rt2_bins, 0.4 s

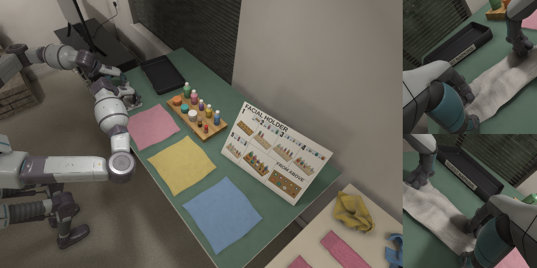R 742 16 21, 1 0 -100, 99 11 1, 43, tips 21 27 153, 29 90 155, 6 90 155. L 757 211 21, 0 0 -100, -97 23 0, 30, tips 21 -33 153, 30 -83 154, 6 -84 154. Base. Camera 469 -1044 1054, 36 48 -80, 79 -61 -1

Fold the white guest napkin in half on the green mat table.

0 124 128 128 128 128 128 195 128 133 128 128 123 128 128 123 128 132 127 128 128 128 128 118 128 139 127 127 114 128 128 120 128 128 128 128
